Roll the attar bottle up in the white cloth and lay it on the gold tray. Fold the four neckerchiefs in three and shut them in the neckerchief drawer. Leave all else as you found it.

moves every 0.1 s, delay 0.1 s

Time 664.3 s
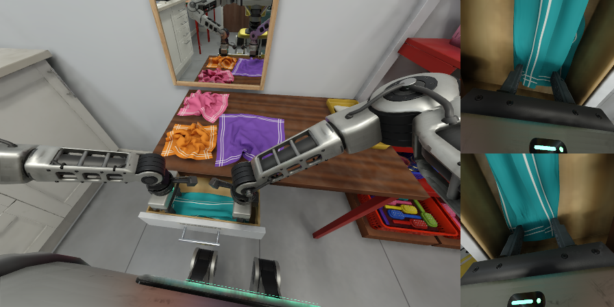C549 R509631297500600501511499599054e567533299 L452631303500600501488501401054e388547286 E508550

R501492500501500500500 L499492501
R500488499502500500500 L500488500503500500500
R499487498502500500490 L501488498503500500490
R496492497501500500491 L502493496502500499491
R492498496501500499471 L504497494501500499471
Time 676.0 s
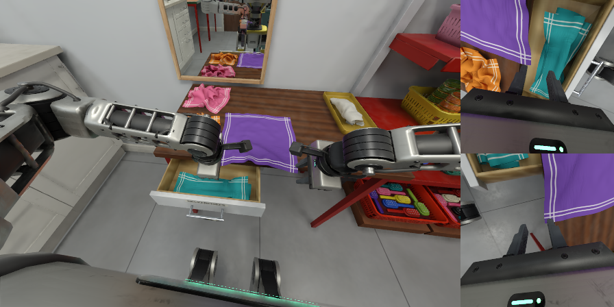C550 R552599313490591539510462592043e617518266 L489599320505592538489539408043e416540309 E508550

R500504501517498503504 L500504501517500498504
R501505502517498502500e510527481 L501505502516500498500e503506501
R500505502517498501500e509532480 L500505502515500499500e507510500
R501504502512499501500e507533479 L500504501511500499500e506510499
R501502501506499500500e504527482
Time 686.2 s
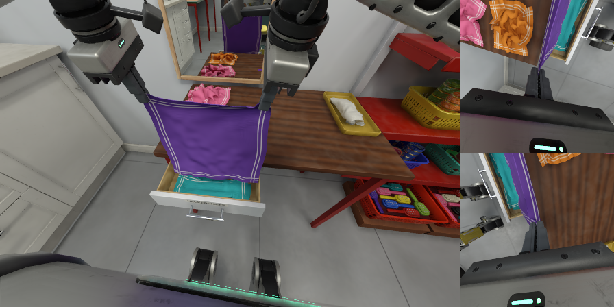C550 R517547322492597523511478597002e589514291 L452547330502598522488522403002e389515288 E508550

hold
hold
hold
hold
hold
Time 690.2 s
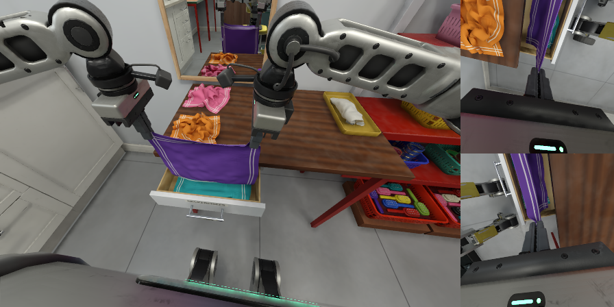C550 R514568313490599505511496599002e588526292 L449568321500600504488504401002e385523286 E508550

R498513482496500500500 L498513483496500500500
R498514483496500500500 L498514484496500500500
R499514486497500500500 L498514486497500501500
R499514490497500501500 L498514489498500501500e496501495
R499514493 L499513493498500500500
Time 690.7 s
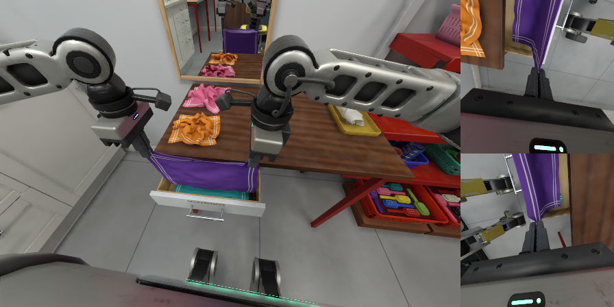C550 R513575305490599499511502599002e589531292 L447575312499600498488498401002e383525283 E508550

R500514497 L500513497
R500513502 L500514502
R500513505 L501513506
R501513509 L501513509
R501513510 L501513510
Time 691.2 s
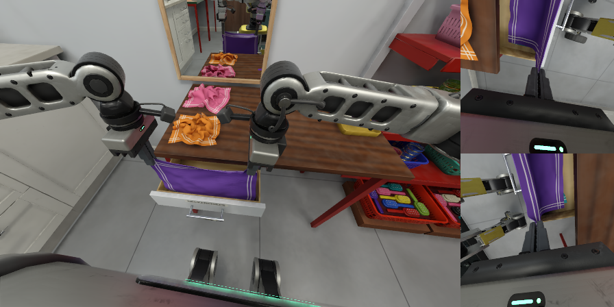C550 R513583305489599498511504599002e589536291 L448583313500600496488496401002e383527283 E508550

R502512512502500499500 L501512512502500500500
R502511515503500499500 L502511515503500500500
R502511517503500500500 L502511516503500500500
R502511517503500500500 L502511517503500499500
R502511516504500499500 L502511517504500499500
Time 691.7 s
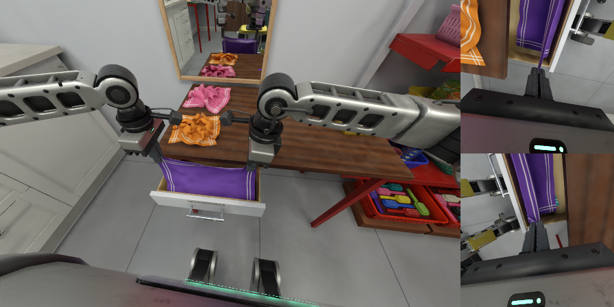C550 R514589312489599501511500599002e589538291 L448589320500600500488500401002e385529286 E508550

R501511516504500500500 L502511516504500500500
R502511516503500500500 L502511515504500500500
R503511515503500500500 L502511515503500500500
R502511514503500499500 L501511514503500499500
R501511514503500499500 L501511514503500499500
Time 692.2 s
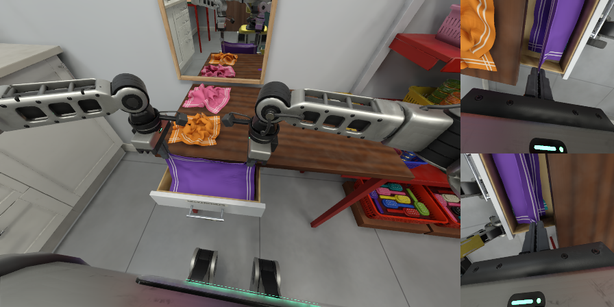C550 R515595321490599507511494599002e588540291 L450595329501600506488506401002e387531288 E508550

R501510512503500500500 L501510513503500500500e504500505
R501508510503500500500 L501508510502500500500
R501505505 L501504506
R500501502
hold
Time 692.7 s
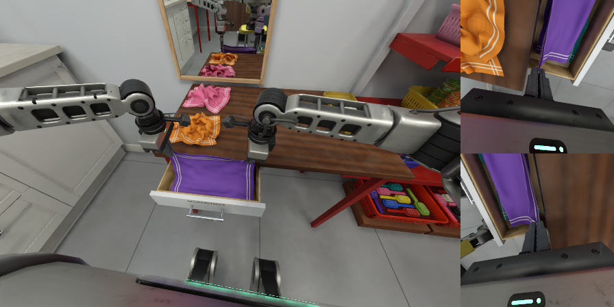C550 R516599325491599511511490599002e587542291 L450599334501600510488510401002e389532290 E508550

hold
hold
hold
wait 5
R500505501502500500500 L500505502502500500500
R500511503504500500500 L501510503504500500500
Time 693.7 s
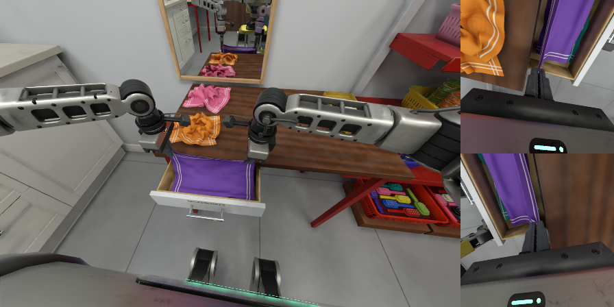C550 R516599326491599511511490599002e587542291 L450599334501599510488510401002e389532290 E508550

R500515503504500499500 L501514503505500499500
R500515503504500499500 L500515502505500499500
R500514500505500499500 L499515500505500500500
R500513497505500499500 L500514498504500500500
R500513494504501499500 L500512495504500499500
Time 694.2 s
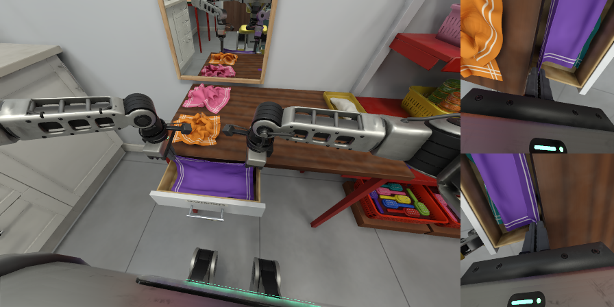C550 R516606327492598519511482598002e587545291 L450605335502598518488518402002e388535289 E508550

R500512493503501499500 L500512493504500499500
R500511492503500499500 L499511492504500500500
R500511492503500499500 L499511491503500500500
R499511491502500499500 L499511491
R499510490502500499500 L500510490502500500500
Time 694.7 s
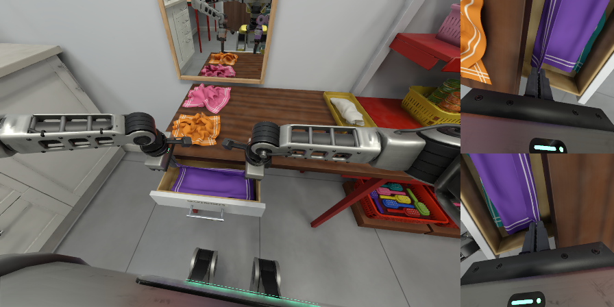C550 R515613323494597525511475596002e587549289 L450612331503597525489525404002e386538286 E508550

R499509489502500499500 L499509489502500500500
R499509488 L499509488
R499509489501500499500 L499509489501500499500
R499508489501500499500 L499508489
R499508489 L499507488501500500500
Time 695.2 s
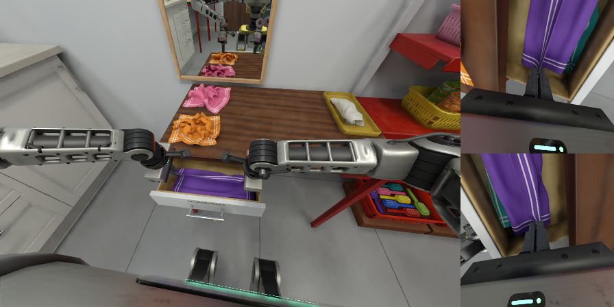C550 R515617317495596528511473596002e587551288 L450617325503596527489527404002e385539284 E508550

R499508488 L499507489
R499507489 L499508489
R499507489 L498508489
R499507490 L499506490
R499505492 L499505492
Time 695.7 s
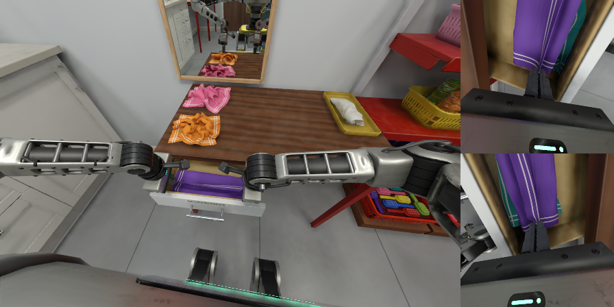C550 R514621311496596528511473596002e587555287 L449621319503596528489528405002e384541281 E508550

R499502495 L499503496
hold
R500500500
hold
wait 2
R500499501499500500511 L500499500499500500511
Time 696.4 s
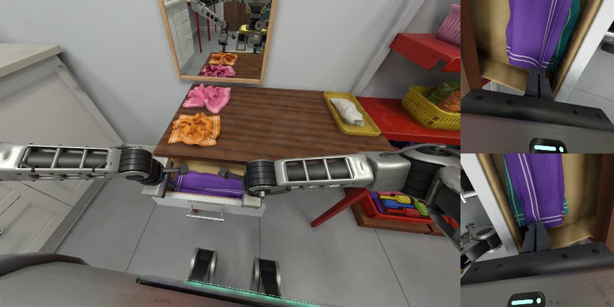C550 R514622309496596528511473596002e587556287 L448622317503596527489528405002e383541281 E508550

R500498501 L500498501498500500500
R500495501498500500500 L500494501498500500500
R500491501497500500500 L501490501497500501500
R501485501497501499500 L501485501497500501500
R501481501497501499500 L500482501497500500500
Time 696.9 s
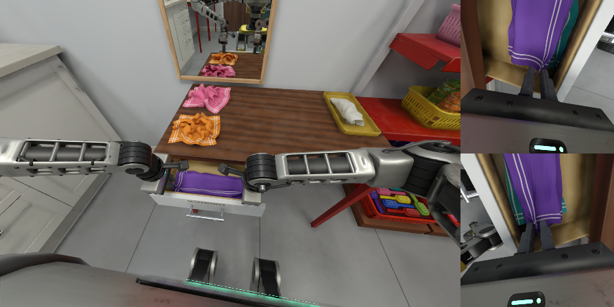C550 R514619310496597524511476596013e587554287 L449619318503597524488524404013e384540282 E508550

R499478501497500499500e499485506 L500479501497500500500e498488501
R499477503497500499503 L500477503497500501503
R497474508497500499500 L501473508497500501500
R496471513496500498494 L501470512497500500494
R494468517496500498500 L502469516497500500500
